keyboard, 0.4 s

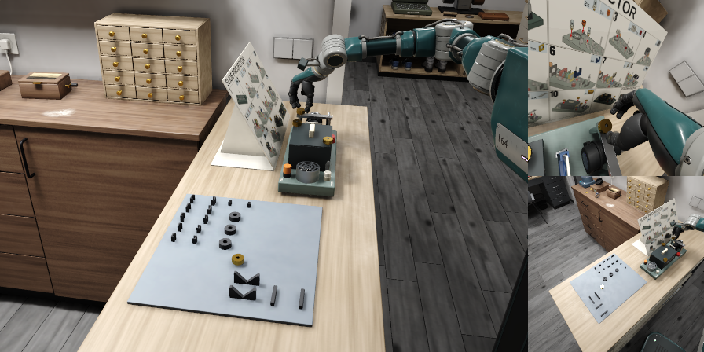R 129 569 1469, -1 100 -1, -61 0 79, 32, tips 13 22 124, 23 70 125, 6 69 125, -10 40 66, -21 39 59. Base. Camera 695, 1 49 87, 100 -2 0

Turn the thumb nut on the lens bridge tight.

> a17 f1 s36 x1 thumb 1 1 -1 B 0 0 0.2
